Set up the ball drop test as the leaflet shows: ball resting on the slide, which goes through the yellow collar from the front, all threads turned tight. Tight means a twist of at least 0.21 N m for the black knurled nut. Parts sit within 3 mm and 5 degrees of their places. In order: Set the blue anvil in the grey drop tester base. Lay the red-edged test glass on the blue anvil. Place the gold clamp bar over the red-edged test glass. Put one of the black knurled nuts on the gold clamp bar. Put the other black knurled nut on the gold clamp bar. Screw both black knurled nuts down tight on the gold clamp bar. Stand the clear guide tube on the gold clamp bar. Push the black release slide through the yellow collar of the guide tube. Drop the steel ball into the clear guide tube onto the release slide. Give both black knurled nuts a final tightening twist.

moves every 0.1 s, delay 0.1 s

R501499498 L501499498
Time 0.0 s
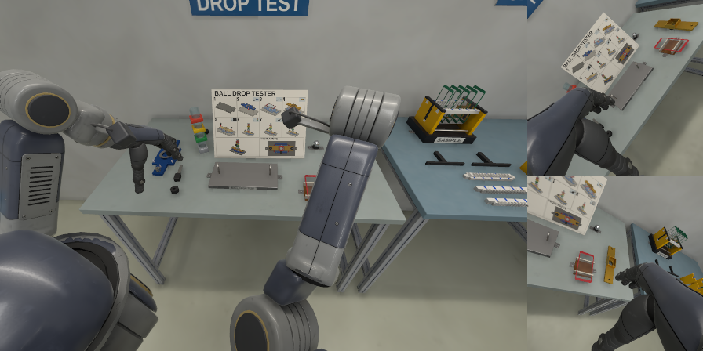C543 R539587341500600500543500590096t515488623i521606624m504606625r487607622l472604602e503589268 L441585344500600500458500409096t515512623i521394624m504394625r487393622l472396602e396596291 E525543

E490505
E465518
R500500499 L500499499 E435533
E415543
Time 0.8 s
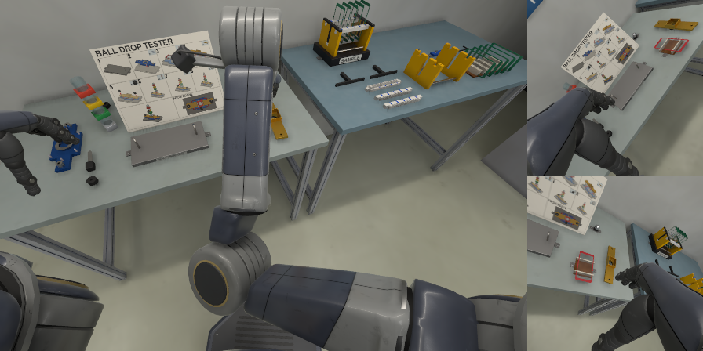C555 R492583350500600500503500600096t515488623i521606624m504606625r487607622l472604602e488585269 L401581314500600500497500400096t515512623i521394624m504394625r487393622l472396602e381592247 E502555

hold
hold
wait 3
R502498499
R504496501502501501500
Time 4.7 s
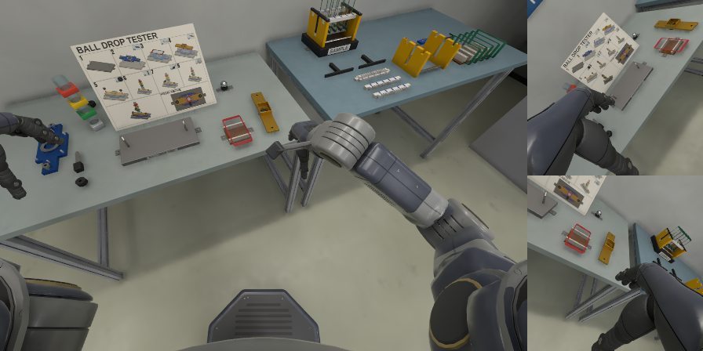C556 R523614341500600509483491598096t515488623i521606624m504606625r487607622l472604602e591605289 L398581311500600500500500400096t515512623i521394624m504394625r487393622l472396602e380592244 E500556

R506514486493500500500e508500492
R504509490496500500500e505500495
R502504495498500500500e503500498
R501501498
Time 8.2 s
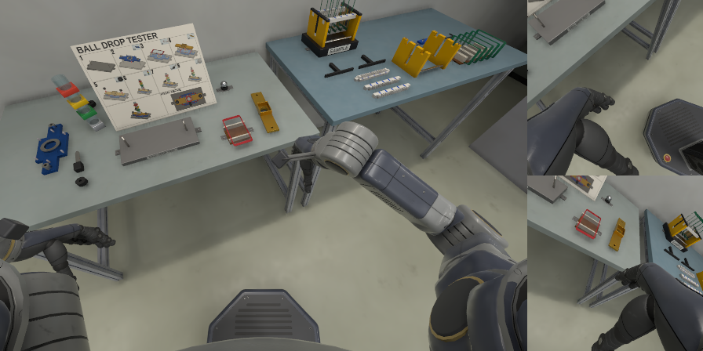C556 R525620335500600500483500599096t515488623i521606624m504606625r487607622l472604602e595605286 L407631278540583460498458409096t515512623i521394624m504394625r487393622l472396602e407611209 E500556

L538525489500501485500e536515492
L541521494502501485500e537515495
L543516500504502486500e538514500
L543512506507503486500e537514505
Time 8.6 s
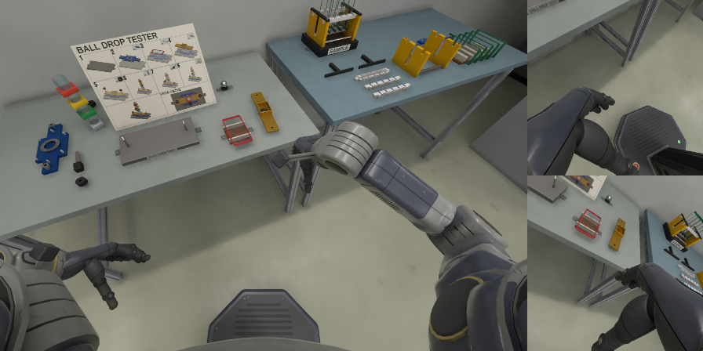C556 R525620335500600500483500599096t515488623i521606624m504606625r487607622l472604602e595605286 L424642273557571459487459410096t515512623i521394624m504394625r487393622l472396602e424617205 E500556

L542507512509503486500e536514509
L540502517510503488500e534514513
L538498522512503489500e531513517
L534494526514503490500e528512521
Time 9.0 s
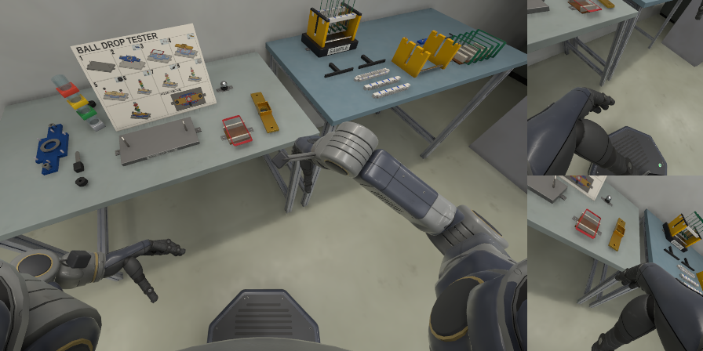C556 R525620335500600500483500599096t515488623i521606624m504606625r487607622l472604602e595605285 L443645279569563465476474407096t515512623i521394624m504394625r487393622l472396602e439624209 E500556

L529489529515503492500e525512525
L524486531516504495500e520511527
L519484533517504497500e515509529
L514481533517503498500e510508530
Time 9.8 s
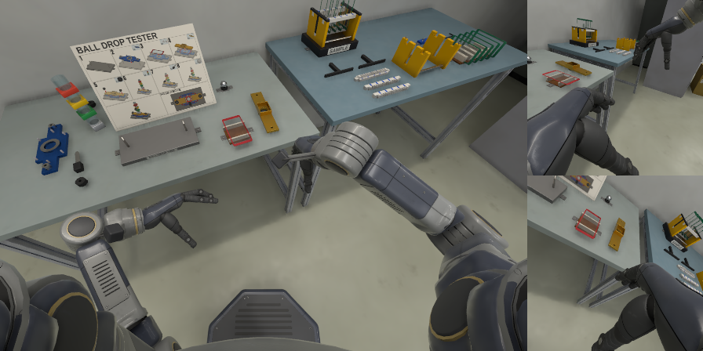C556 R525620335500600500483500599096t515488623i521606624m504606625r487607622l472604602e594605285 L461633307573567486462523410096t515512623i521394624m504394625r487393622l472396602e453632233 E500556

L492482524515503508500
L490484521514504509500e483501522
L487486518512504511500e479500519
L482489515511503513500e475499517
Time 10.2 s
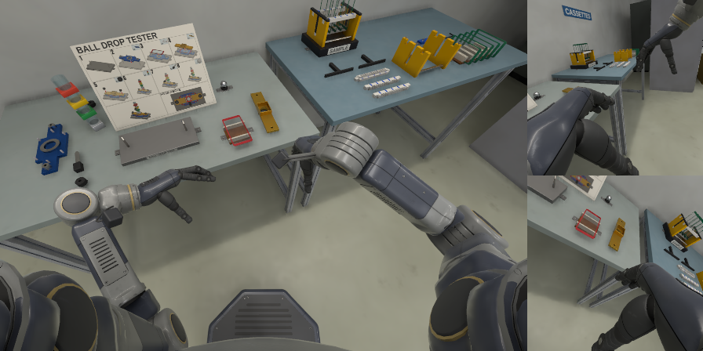C556 R525620335500600500483500599096t515488623i521606624m504606625r487607622l472604602e595605285 L458626319565576499454537420096t515512623i521394624m504394625r487393622l472396602e448633244 E500556

L482492512510503513500e475498512
L482495509508503513500e475497509
L481498505506503513500e474496506
L480500503504503513500e474495502
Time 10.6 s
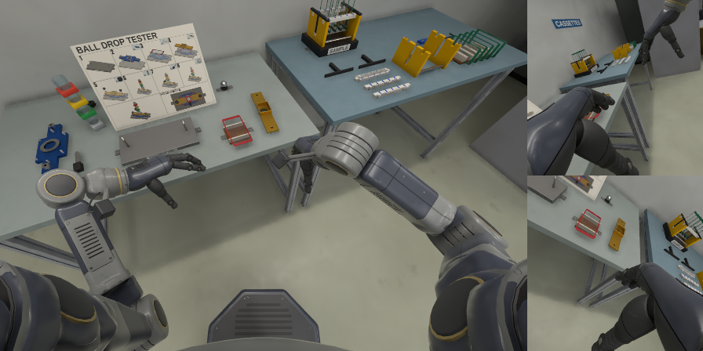C556 R525620335500600500483500599096t515488623i521606624m504606625r487607622l472604602e595605285 L449623325548587508442538428096t515512623i521394624m504394625r487393622l472396602e437632250 E500556

L479502501503503512500e474494499
L480504498502503512500e476494497
L480506496501502512500e477494494
L480507494499502511500e478493492
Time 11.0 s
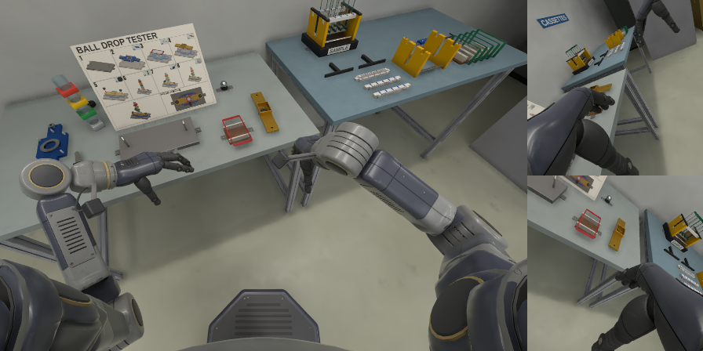C556 R525620335500600500483500599096t515488623i521606624m504606625r487607622l472604602e595605285 L440624326531595510432529433096t515512623i521394624m504394625r487393622l472396602e426630249 E500556

L481508492498502510500e480493492
L483509491498502509500e482493490
L484509491498502509500e483493490
L485509491498502508500e485493490
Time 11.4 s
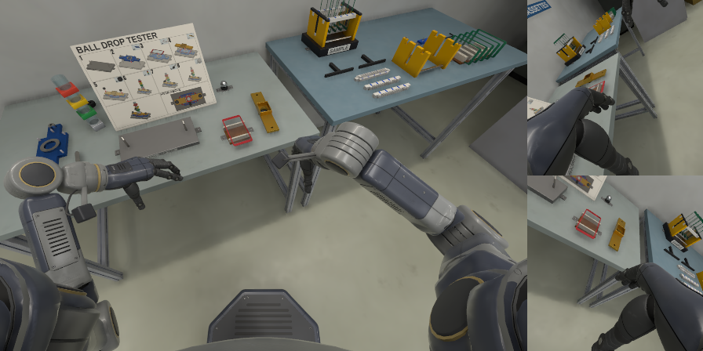C556 R525620335500600500483500599096t515488623i521606624m504606625r487607622l472604602e595605285 L431628323516598508427517434096t515512623i521394624m504394625r487393622l472396602e417627246 E500556

L486508490497501506500e487493490
L487507490497501505500e489494491
L490507491498501505500e491495492
L492506492498501504500e493495493
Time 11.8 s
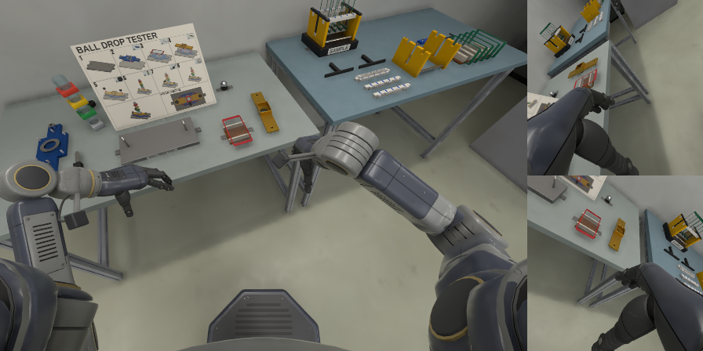C556 R525620335500600500483500599096t515488623i521606624m504606625r487607622l472604602e595605285 L424632319506600503424507435096t515512623i521394624m504394625r487393622l472396602e411624241 E500556

L493504493498501503500e494496495
L495503494498500503500e495497496
L497502496499500502500e497498497
L499501498
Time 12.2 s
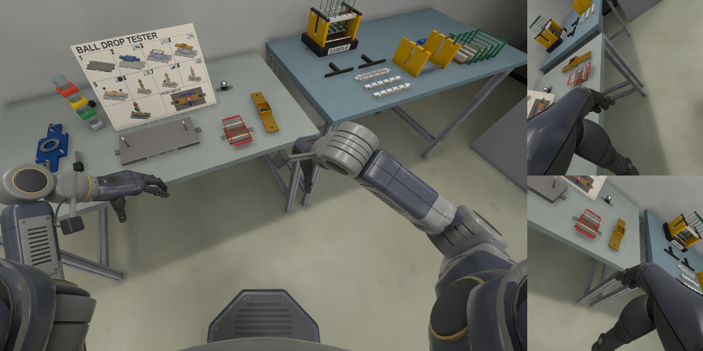C556 R525620335500600500483500599096t515488623i521606624m504606625r487607622l472604602e595605285 L420634317501600500423501436096t515512623i521394624m504394625r487393622l472396602e409623238 E500556

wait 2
L500499499
hold
L500499498
hold
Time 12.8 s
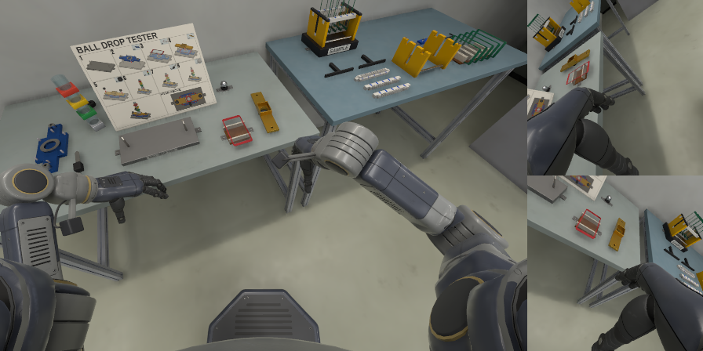C556 R525620335500600500483500599096t515488623i521606624m504606625r487607622l472604602e595605285 L420635316500600500423500436096t515512623i521394624m504394625r487393622l472396602e409622238 E500556

L501499498
hold
hold
hold
R500497499 L500496499
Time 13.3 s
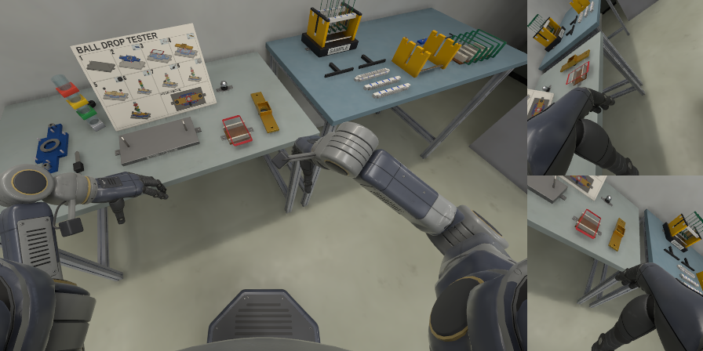C556 R525620335500600500483500599096t515488623i521606624m504606625r487607622l472604602e595605285 L420635316500600500423500436096t515512623i521394624m504394625r487393622l472396602e409623238 E500556

R500490499e500491500 L500490499e498490501
R501482499e500482499 L500483499e499481500
R501476499e500477500 L501477499e498477501
R500475498e500477503 L501474499e497477502
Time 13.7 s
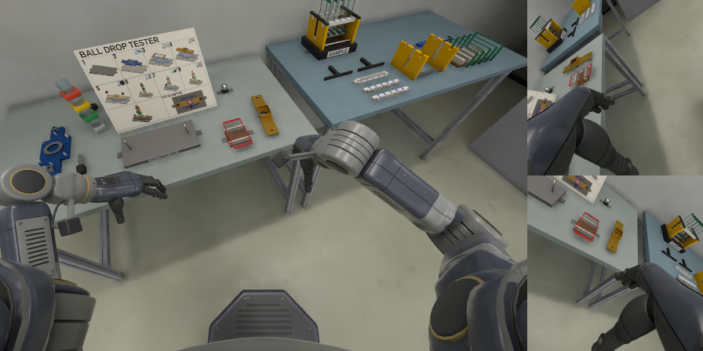C556 R525619335500600500483500599096t515488623i521606624m504606625r487607622l472604602e595606285 L420634316500600500423500436096t515512623i521394624m504394625r487393622l472396602e409623237 E500556

R500476499e500478502 L500475499e497478502
R500478499e500479500 L500478499e499479501
R501479499e500479500 L501479499e500479501
R501479499e500480500 L501480499e500480501
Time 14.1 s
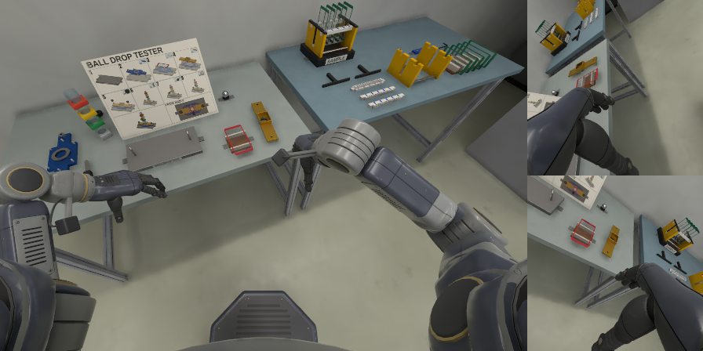C556 R525618335500600500483500599096t515488623i521606624m504606625r487607622l472604602e595605286 L420633316500600500423500436096t515512623i521394624m504394625r487393622l472396602e408623238 E500556

R501482499e500481499 L500482499e501481500
R500487499e501484495 L500487499e504482499
Re501492496
hold
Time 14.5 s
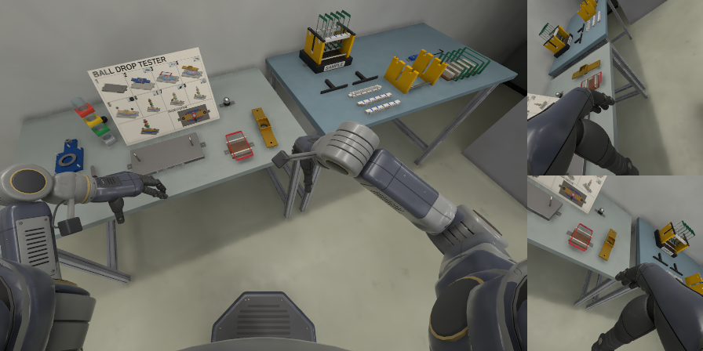C556 R525620335500600500483500599096t515488623i521606624m504606625r487607622l472604602e595606285 L420635316500600500423500436096t515512623i521394624m504394625r487393622l472396602e408623238 E500556

hold
hold
hold
hold
B502505501
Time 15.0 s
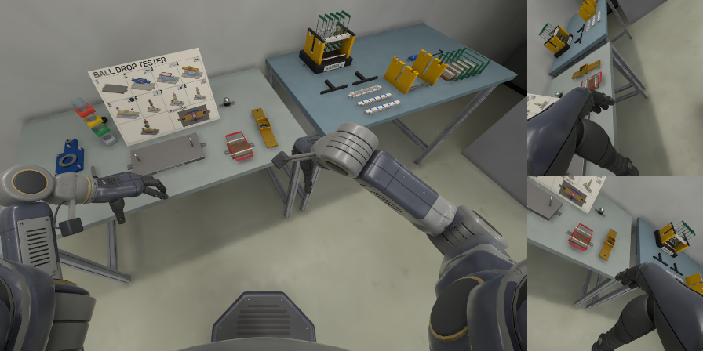C556 R525620335500600500483500599096t515488623i521606624m504606625r487607622l472604602e595605285 L420635316500600500423500436096t515512623i521394624m504394625r487393622l472396602e409622237 E500556

B506513502
B511521503
B515529505
B518537507
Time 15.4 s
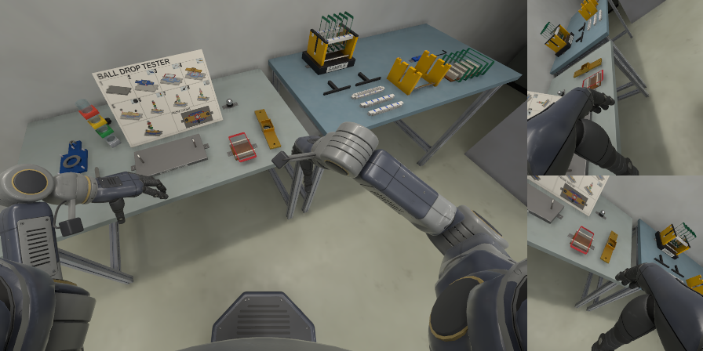C556 R524620336500600500483500599096t515488623i521606624m504606625r487607622l472604602e593605286 L419634316500600500423500436096t515512623i521394624m504394625r487393622l472396602e407622239 E500556

B521543508
B523548508
B525553509
B527557510
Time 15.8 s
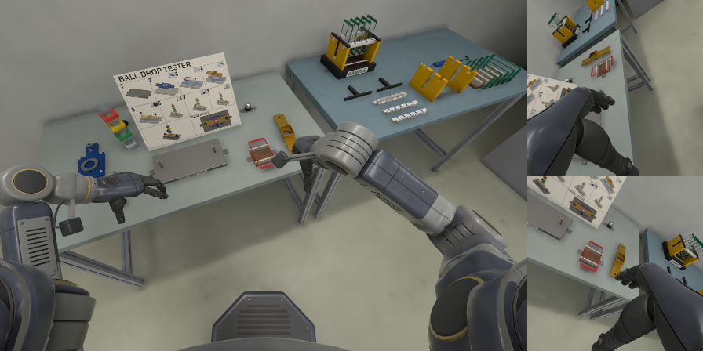C556 R525620335500600500483500599096t515488623i521606624m504606625r487607622l472604602e594605285 L420635316500600500423500436096t515512623i521394624m504394625r487393622l472396602e408622238 E500556

B529559510
B530561510
B530561510
B529560510
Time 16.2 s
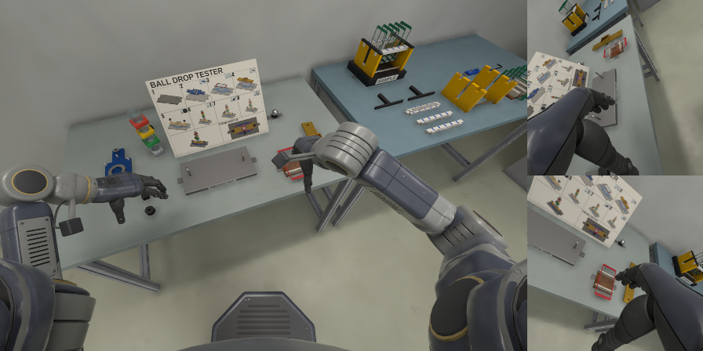C556 R525620335500600500483500599096t515488623i521606624m504606625r487607622l472604602e595605285 L420635316500600500423500436096t515512623i521394624m504394625r487393622l472396602e409622238 E500556

B528558510
B526555510
B524550509
B522545508
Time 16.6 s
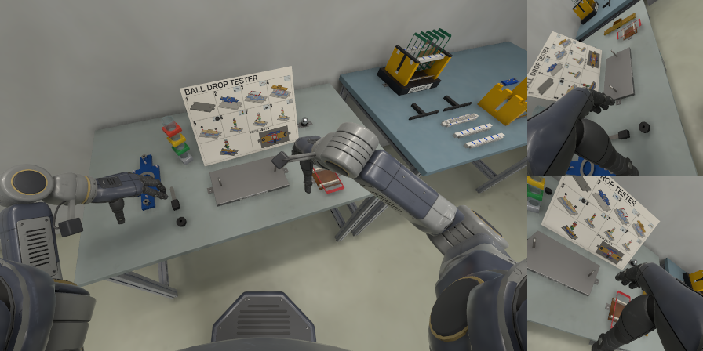C556 R525620335501600500483500599096t515488623i521606624m504606625r487607622l472604602e595605285 L420635316500600500423500436096t515512623i521394624m504394625r487393622l472396602e409622237 E500556

B519539507
B516532505
B512524504
B508517503
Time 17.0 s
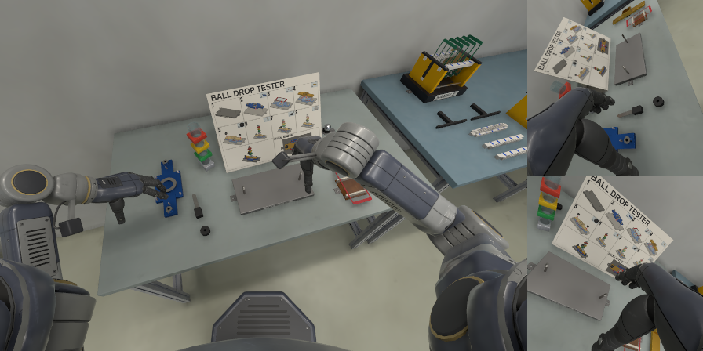C556 R525620335501600500483500599096t515488623i521606624m504606625r487607622l472604602e596605284 L420635316500600500423500436096t515512623i521394624m504394625r487393622l472396602e410622237 E500556

B504508502
hold
hold
hold
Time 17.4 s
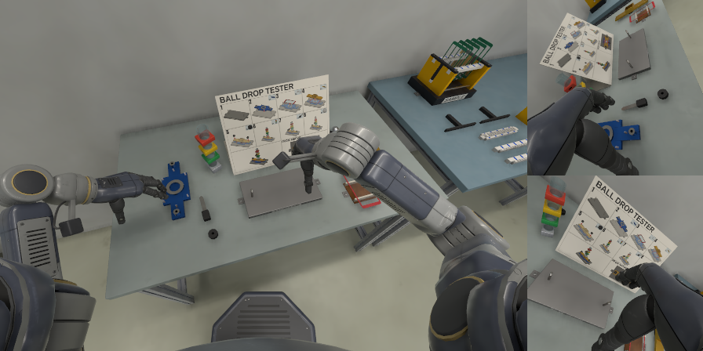C556 R525620335501600500483500599096t515488623i521606624m504606625r487607622l472604602e596605284 L420635316500600500423500436096t515512623i521394624m504394625r487393622l472396602e410622237 E500556

hold
hold
hold
hold
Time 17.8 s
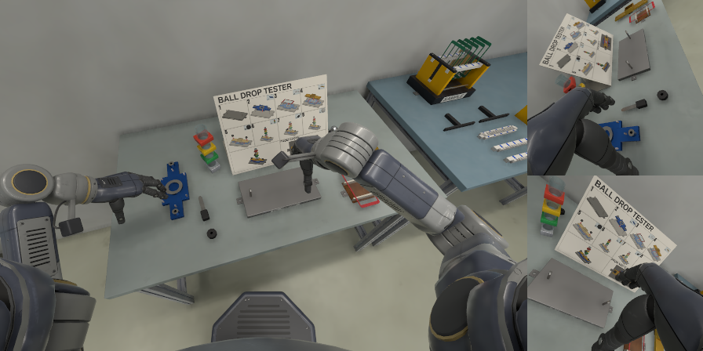C556 R525620335500600500483500599096t515488623i521606624m504606625r487607622l472604602e595605285 L420635316500600500423500436096t515512623i521394624m504394625r487393622l472396602e409622237 E500556

hold
hold
hold
Li501500500r500511501l500502501
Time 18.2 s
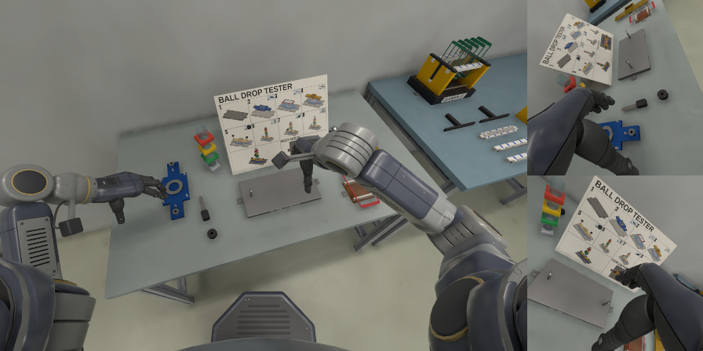C556 R525620335500600500483500599096t515488623i521606624m504606625r487607622l472604602e595605285 L420635316500600500423500436096t515512623i521394624m504394625r487393622l472396602e409622237 E500556

Li502500500m501500500r500542494l502524507
Li502500500m502500500r502563467l506554496
Lr503550448l507561468
Ll505538455
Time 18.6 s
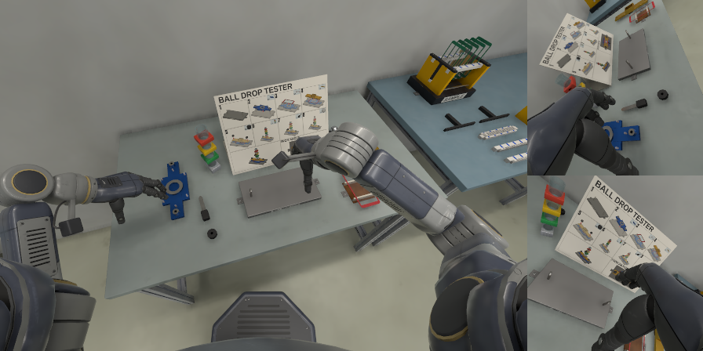C556 R525620335500600500483500599096t515488623i521606624m504606625r487607622l472604602e595605285 L420635316500600500423500436096t515512623i523395624m505394625r488438613l474424609e409622237 E500556

Ll501511465
Ll500500486
Lr500499495l501500495
R505501501500503500500 L499502505500501500500l501499497
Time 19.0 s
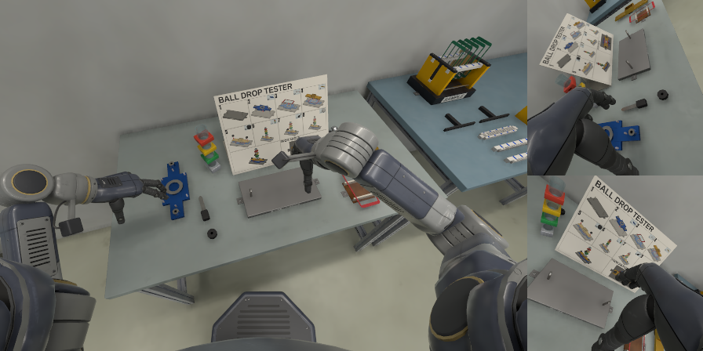C556 R525620335500600500483500599096t515488623i521606624m504606625r487607622l472604602e595605285 L420635316500600500423500436096t515512623i523394624m506394625r490460571l478462563e409622237 E500556

R512504503500508500500 L498506513500504500500r500500498l501500498
R523508507501515501500 L497513525500507500500r500500499l500499499
R534512511501522501500 L495520537501510500500
R541514514501526501500e504508483 L495525544501512500500
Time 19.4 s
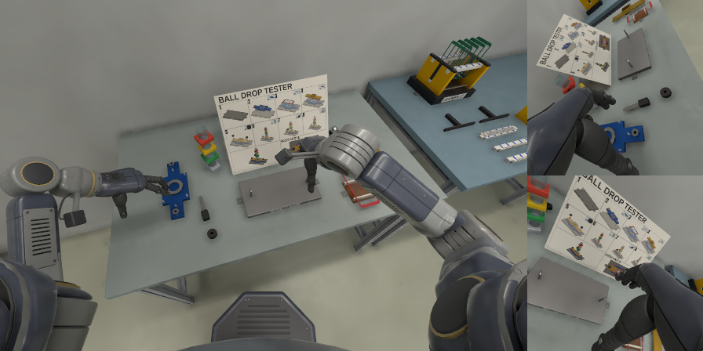C556 R530622337500600501496499600096t515488623i521606624m504606625r487607622l472604602e595607282 L419638322500600500419500441096t515512623i523394624m506394625r490460567l479462560e405620242 E500556

R544514515501528500500e503506486 L495529547501512500500
R545515515501530500500e500507488 L497532547501513499500
R545515514501530501500e499507491 L498533545501513499500
R545515514501529501500e498506494 L499533539501512500500
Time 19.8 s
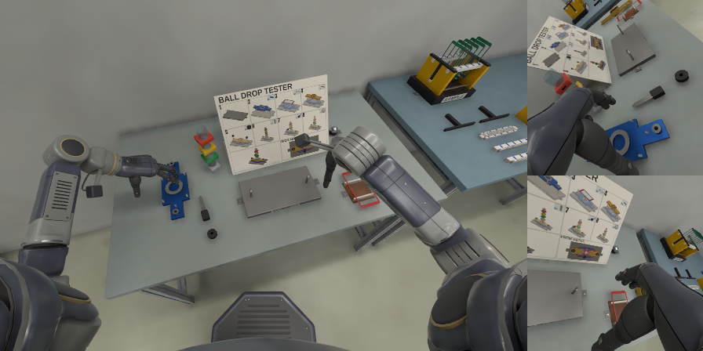C556 R549628344499600502538498593096t515488623i521606624m504606625r487607622l472604602e596611275 L417651343501600500410501457096t515512623i523394624m506394625r490460566l479461560e398613260 E500556

R545515515501529500500e497504498 L499531532501510500500
R545515515501529500500e496502501 L499527521501507500500
R544515514502529500500e496500505 L500523510
R541513513502527500500 L500517502
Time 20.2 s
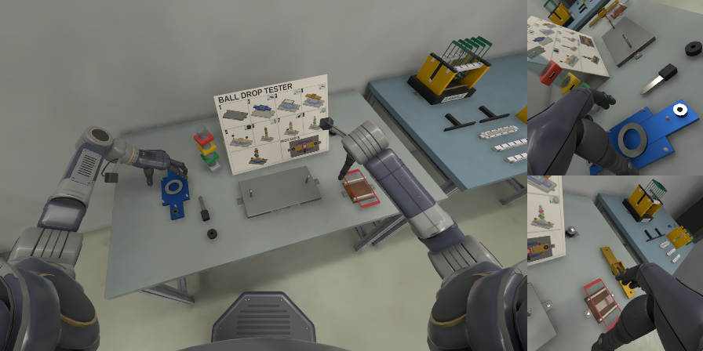C556 R569635351499600503574498567096t515488623i521606624m504606625r487607622l472604602e595612273 L416665357502600499404502471096t515512623i523394624m506394625r490460566l479461560e400606278 E500556

R536511511501524500500 L500510499
R528509509501519500500
R520507507501514500500
R513504504501508500500
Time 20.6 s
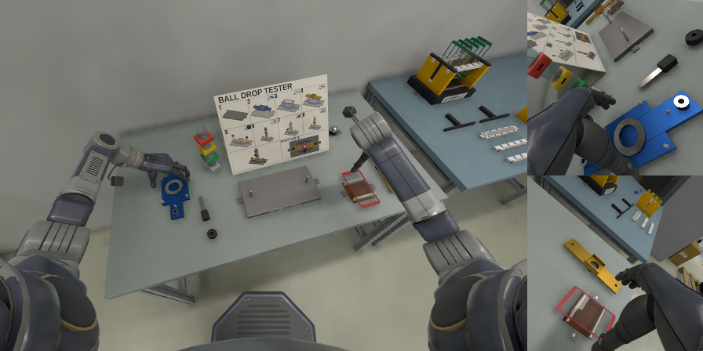C556 R584641356500600505593498536096t515488623i521606624m504606625r487607622l472604602e593612276 L416670358502600500404502472096t515512623i523394624m506394625r490460566l479461560e402606280 E500556

R507501501500504500500
R503500500500502500500
hold
hold
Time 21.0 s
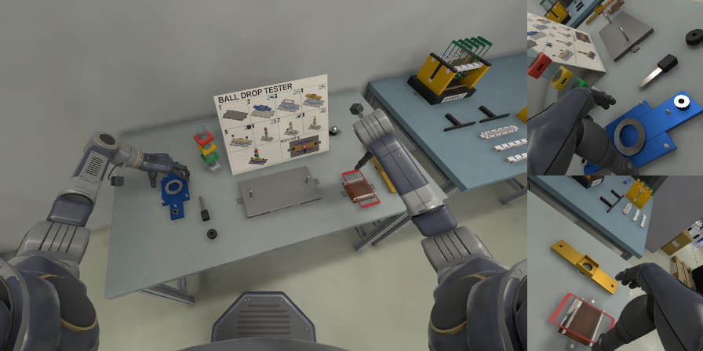C556 R588642358500600505596498527096t515488623i521606624m504606625r487607622l472604602e593612278 L416670358502600500404502472096t515512623i523394624m506394625r490460566l479461560e402606280 E500556

hold
hold
L500509499
L500518499
L500521499
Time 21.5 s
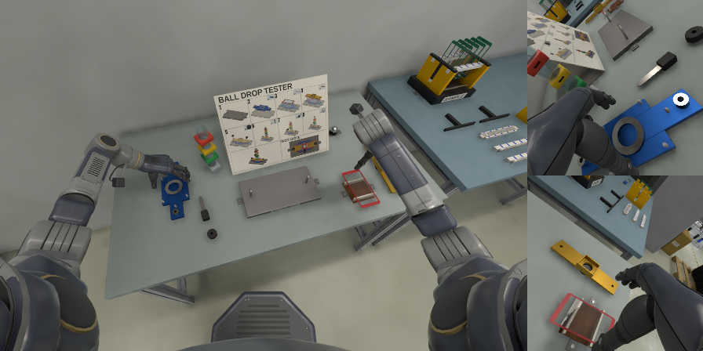C556 R588642358500600506596498527096t515488623i521606624m504606625r487607622l472604602e593612278 L416673358502600500404502471096t515512623i523394624m506394625r490460566l479461560e402607280 E500556

L500518499
L500513499
R501499498 L500508499
L501504499
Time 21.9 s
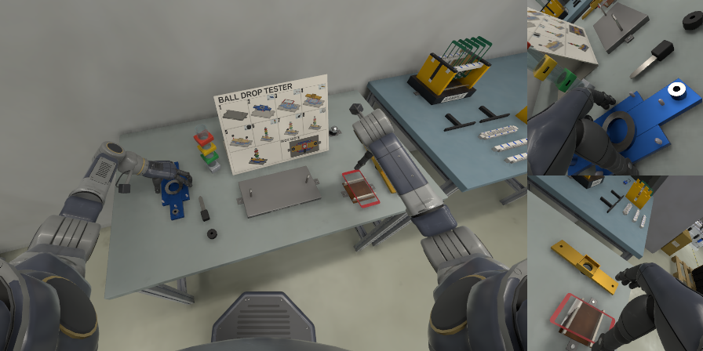C556 R588642358500600506596498528096t515488623i521606624m504606625r487607622l472604602e593612277 L416680358502600500404502472096t515512623i523394624m506394625r490460566l479461560e405607283 E500556

hold
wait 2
Lt500492501i500511501m500508500
Lt500488501i500513501m500512500
Lt500492501i501506500m500512500
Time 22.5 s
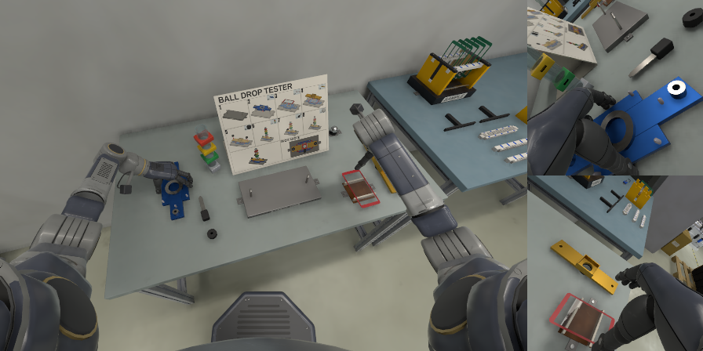C556 R588642358500600506596498528096t515488623i521606624m504606625r487607622l472604602e593612277 L416681358502600500404502472096t515510624i523398625m506396625r490460566l479461560e406607283 E500556

Lt500492502i500502501m500500501l500500499
Lt500480504i500508503m500505501r500500497l500500498
Lt501467503i499515503m500511501l501500497
Lt501467502i499517503m500514500r500500497
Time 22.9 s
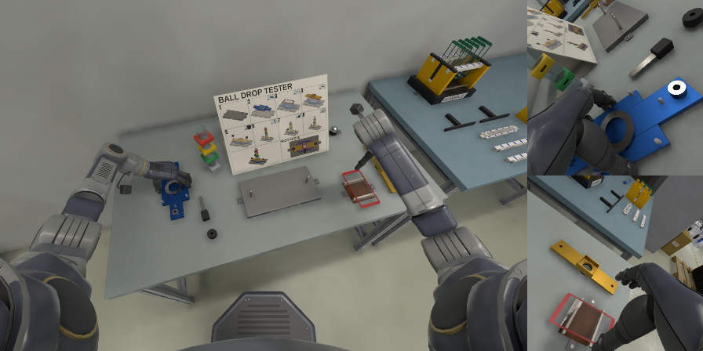C556 R588642358500600506596498528096t515488623i521606624m504606625r487607622l472604602e593612277 L416681358502600500404502472092t515507624i524400625m506400626r490460565l479461559e405607283 E500556

Li499518502m500515500r500500497l501500497
Lr500500497
Lr500500497l500500498
L500499498501500500500r500500497l500500498
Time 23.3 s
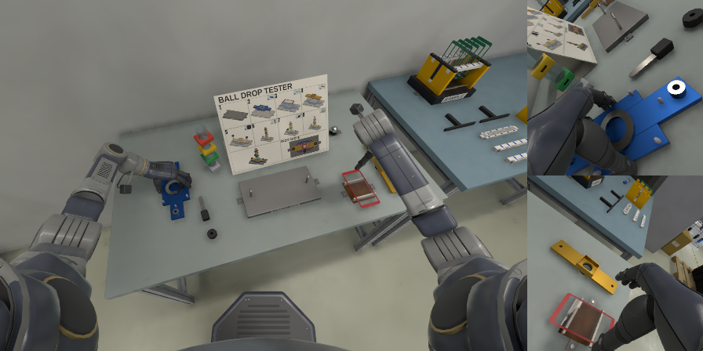C556 R588642358500600506596498528096t515488623i521606624m504606625r487607622l472604602e593612277 L416681358502600500404501472091t515505625i524400625m506400626r490460561l479461556e405607283 E500556

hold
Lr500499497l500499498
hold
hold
